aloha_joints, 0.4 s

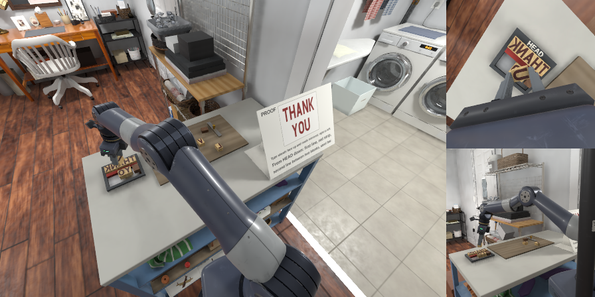R joints -37 65 33 10 70 -42, 587 449 104, 6 25 -97, 97 -23 0, 35. Torso joints 502. Base. Head -12 47. Camera 19 138 687, 67 -14 -73, -21 -98 0
[-0.652, 1.133, 0.583, 0.175, 1.224, -0.729, 0.32, 0.502, 0.000, 0.000, 0.000, -0.208, 0.821]

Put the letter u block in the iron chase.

[-0.689, 1.257, 0.421, 0.252, 1.369, -1.238, 0.00, 0.502, 0.000, 0.000, 0.000, -0.206, 0.821]
